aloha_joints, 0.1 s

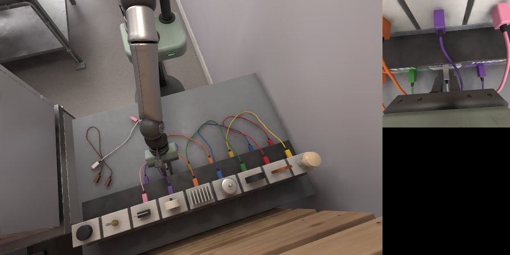R joints -5 45 -15 88 37 20 -34, 735 -47 42, 52 0 -86, 0 -100 0, 13. Torso joints 470. Camera 873 6 804, -35 10 -93, 29 96 0
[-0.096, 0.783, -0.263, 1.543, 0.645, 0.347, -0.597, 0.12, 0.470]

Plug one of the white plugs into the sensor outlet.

[-0.088, 0.775, -0.250, 1.557, 0.650, 0.330, -0.608, 0.00, 0.470]
